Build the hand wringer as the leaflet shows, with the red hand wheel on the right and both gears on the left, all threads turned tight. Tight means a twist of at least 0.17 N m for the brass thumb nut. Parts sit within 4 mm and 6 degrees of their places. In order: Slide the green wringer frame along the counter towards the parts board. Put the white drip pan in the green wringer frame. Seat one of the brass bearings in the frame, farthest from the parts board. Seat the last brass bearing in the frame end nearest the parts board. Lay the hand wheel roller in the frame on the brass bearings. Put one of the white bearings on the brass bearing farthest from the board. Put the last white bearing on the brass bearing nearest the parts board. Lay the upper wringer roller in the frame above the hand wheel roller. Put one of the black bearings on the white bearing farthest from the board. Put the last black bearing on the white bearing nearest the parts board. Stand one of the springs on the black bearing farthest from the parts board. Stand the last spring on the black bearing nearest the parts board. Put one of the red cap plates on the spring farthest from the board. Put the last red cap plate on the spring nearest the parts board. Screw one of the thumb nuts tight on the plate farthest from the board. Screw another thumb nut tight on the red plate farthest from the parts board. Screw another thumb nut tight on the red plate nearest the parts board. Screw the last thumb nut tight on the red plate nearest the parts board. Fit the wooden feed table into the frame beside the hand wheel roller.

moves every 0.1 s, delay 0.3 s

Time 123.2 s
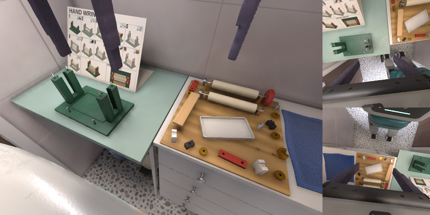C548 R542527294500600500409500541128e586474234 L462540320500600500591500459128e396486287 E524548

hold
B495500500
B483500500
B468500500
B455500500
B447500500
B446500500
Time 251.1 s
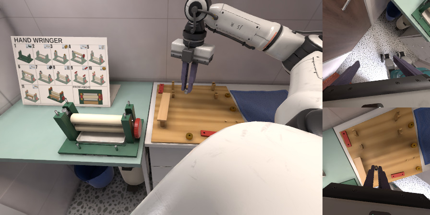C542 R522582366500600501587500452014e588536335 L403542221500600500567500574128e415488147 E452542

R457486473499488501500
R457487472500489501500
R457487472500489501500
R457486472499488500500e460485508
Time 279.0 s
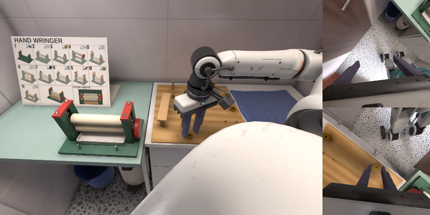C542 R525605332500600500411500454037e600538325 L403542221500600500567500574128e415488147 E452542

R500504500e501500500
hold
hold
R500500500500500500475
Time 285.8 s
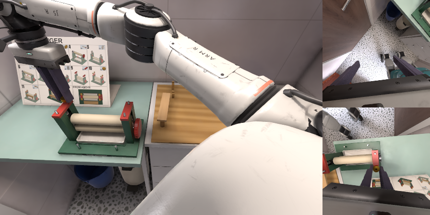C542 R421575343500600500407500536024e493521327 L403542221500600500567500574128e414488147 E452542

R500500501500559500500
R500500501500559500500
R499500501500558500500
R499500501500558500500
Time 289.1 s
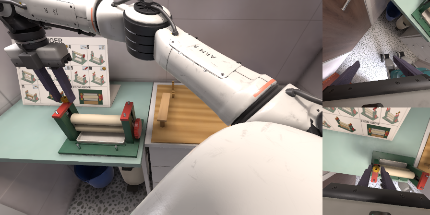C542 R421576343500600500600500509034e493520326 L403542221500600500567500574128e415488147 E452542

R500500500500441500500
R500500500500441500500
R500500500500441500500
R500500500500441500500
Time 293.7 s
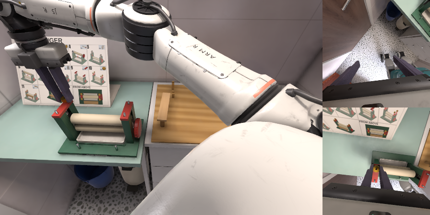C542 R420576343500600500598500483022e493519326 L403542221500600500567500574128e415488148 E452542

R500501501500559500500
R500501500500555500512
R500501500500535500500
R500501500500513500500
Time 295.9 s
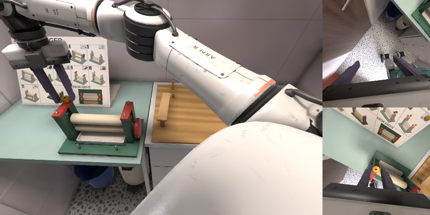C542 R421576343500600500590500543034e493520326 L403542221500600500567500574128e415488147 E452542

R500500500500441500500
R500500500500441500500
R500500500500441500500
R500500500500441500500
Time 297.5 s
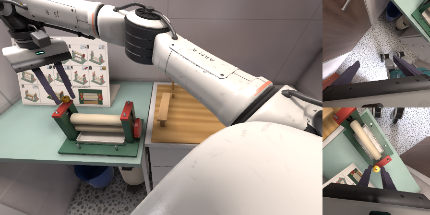C542 R420575343500600500434499424034e492522327 L403542221500600500567500574128e415488147 E452542

hold
R500500500500500500500
hold
hold
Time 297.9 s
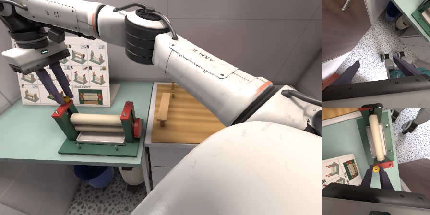C542 R420576343500600500460500408024e493522327 L403542221500600500567500574128e415488147 E452542

R500500500500525500500
R500500500500549500500
R500500500500558500500
R500500500500559500500
R500500500500559500500
R500500500500559500500e500495499
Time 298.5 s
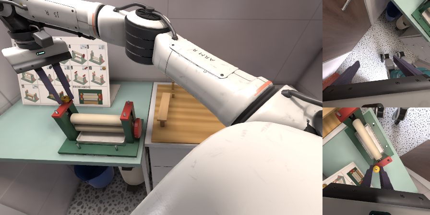C542 R420576343500600500423500436024e493522327 L403542221500600500567500574128e415488147 E452542

R500500500499560500500
R500500500499560500500
R500500500500559500500
R500500500500559500500
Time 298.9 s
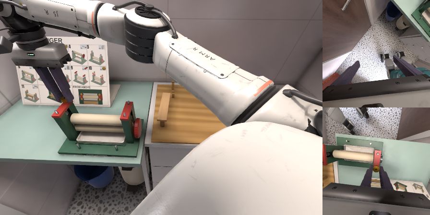C542 R420576343500600500402500519024e493522327 L403542221500600500567500574128e415488147 E452542

R500500500500559500500
R500500500500559500500
R499500500500559500500
R499500500500559500500
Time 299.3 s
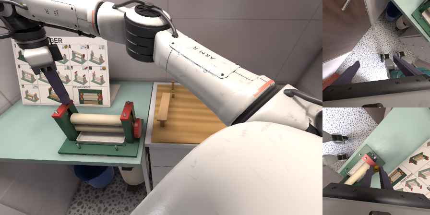C542 R421576343500600500453500589024e493521327 L403542221500600500567500574128e415488147 E452542

R499500500500560500500
R500500500500560500500
R500500500500559500500
R500500500500559500500
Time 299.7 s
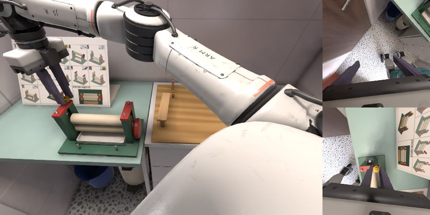C542 R420576343500600500539500592024e493521327 L403542221500600500567500574128e414488147 E452542

R500500500500559500500
R500500500500559500500
R500500501500559500500
R500500501500560500500
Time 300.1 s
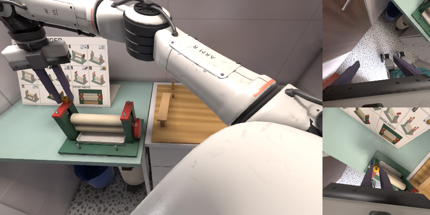C542 R421576343500600500596500527024e493520326 L403542221500600500567500574128e415488147 E452542

R500500501500560500500
R500500500500559500500
R500500500500559500500
R500500500500555500510
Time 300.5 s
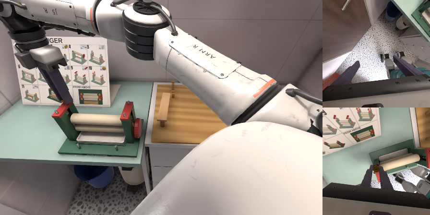C542 R420576343500600500582500442024e493520326 L403542221500600500567500574128e415488147 E452542

R500500500500535500500
hold
hold
R500500500500500500500
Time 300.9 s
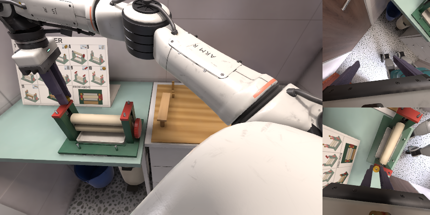C542 R420576343500600500513500401024e493519326 L403542221500600500567500574128e415488147 E452542

hold
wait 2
R500500500500475500500
R500500500500450500500
R501501500500441500500
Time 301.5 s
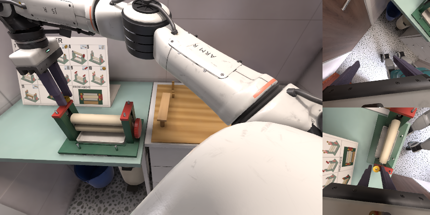C542 R420576343500600500509500400034e493519326 L403542221500600500567500574128e415488147 E452542

R500500500500441500500
R500500500500441500500
R500500500500441500500
R500500501500441500500
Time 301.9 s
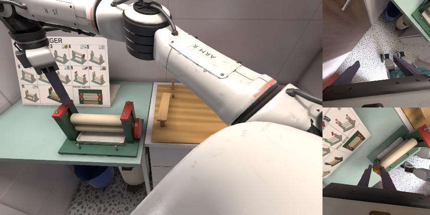C542 R421576343500600500571500429034e493520326 L403542221500600500567500574128e415488147 E452542

R500500500500441501500
R500500500500441501500
R500500500501441500500
R499500500501440500500
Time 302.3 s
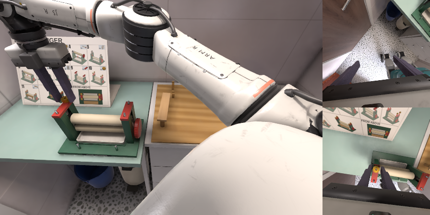C542 R421576343500600500599500510034e493520326 L403542221500600500567500574128e415488147 E452542

R499500499500440500500
R500500500500441500500
R501500500500441500500
R500500500500441500500
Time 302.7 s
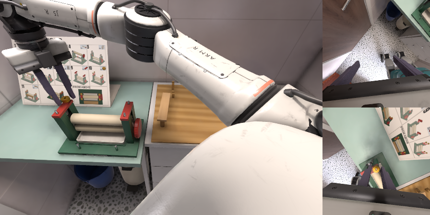C542 R420576343500600500554500584034e493521327 L403542221500600500567500574128e415488147 E452542

R500500500500441500500
R500500500500441500500
R500500500500441500500
R500500500500441500500
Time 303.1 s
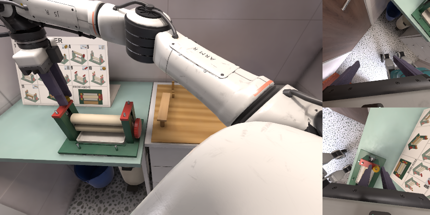C542 R420576343500600500469500595034e493522327 L403542221500600500567500574128e415488147 E452542

R500500500500441500500
R500500500500441500500
R500500500500440500500
R500500500500440500500
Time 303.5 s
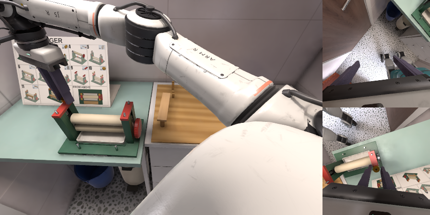C542 R421576343500600500407500536034e493522327 L403542221500600500567500574128e415488147 E452542

R500500500501441500500
R500500500501441500500
R500500500500445500478
R500500500500466500500
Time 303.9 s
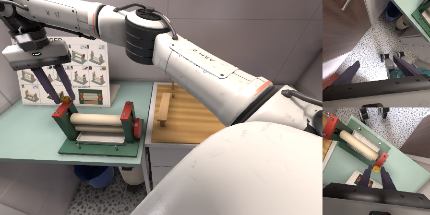C542 R421576343500600500414500450034e493522327 L403542221500600500567500574128e415488147 E452542

R500500500500488500500
hold
hold
R500500500500500500500
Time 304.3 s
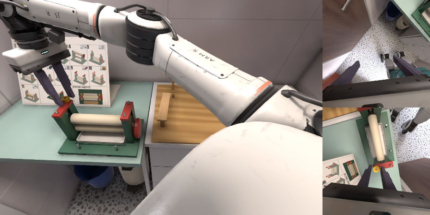C542 R421576343500600500460500408032e493523327 L403542221500600500567500574128e415488147 E452542

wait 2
R500500500500525500500
R500500500500550500500
R500500500500559500500
R500500500500559500500
R500500500500560500500e499495499
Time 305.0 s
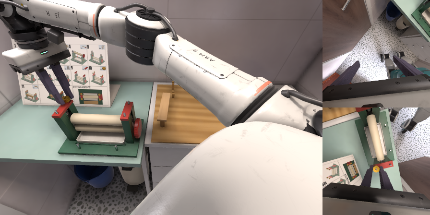C542 R420576343500600500448500415024e493523327 L403542221500600500567500574128e415488147 E452542

R500500500500560500500
R500501500499560500500
R500501500499560500500
R500501500500560500500
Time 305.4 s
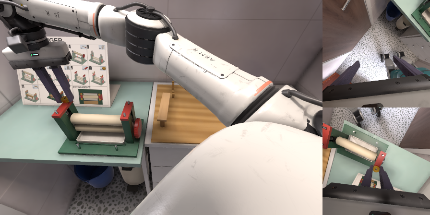C542 R420576343500600500401500487024e493522327 L403542221500600500567500574128e415488147 E452542

R500501500500559500500
R500501500500559500500
R500501500500560500500
R500501500500560500500
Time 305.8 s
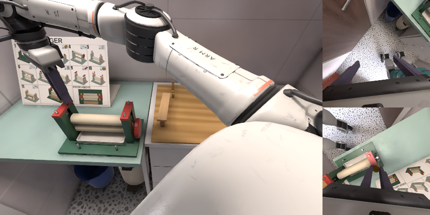C542 R420576343500600500428500570024e493521327 L403542221500600500567500574128e415488147 E452542

R500501500499560500500
R500501500499560500500
R500501500500560500500
R500501500500560500500
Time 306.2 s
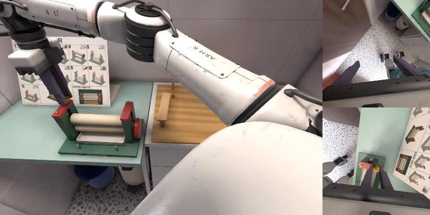C542 R421576343500600500509500600024e493521327 L403542221500600500567500574128e415488147 E452542

R500501500500559500500
R500501500500559500500
R500501500500556500510
R500501500500535500500
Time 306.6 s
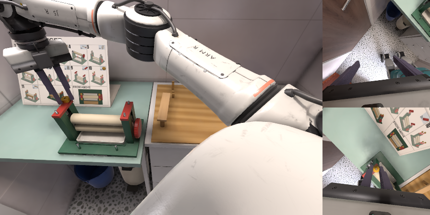C542 R421576343500600500589500545024e493520327 L403542221500600500567500574128e415488147 E452542

R500501500500513500500
hold
hold
hold
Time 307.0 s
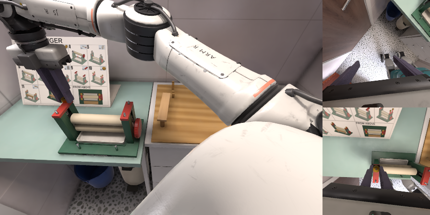C542 R421576343500600500599500484024e493520327 L403542221500600500567500574128e415488147 E452542

R500499500500477500500
R500499500500454500500
R500499500500446500500
R499499500500446500500
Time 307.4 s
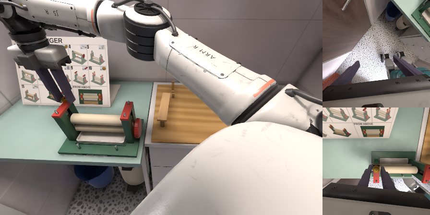C542 R421576343500600500599500485034e493520327 L403542221500600500567500574128e415488147 E452542

R500500501500445500500
R500500500500445500500
R500500500500446500500
R500500500500446500500
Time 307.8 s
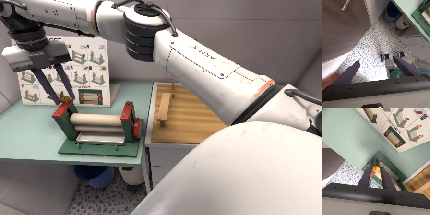C542 R420576343500600500579500561034e493520326 L403542221500600500567500574128e415488147 E452542

R500500500500445500500
R500500500500445500500
R500500500500446500500
R500500500500446500500
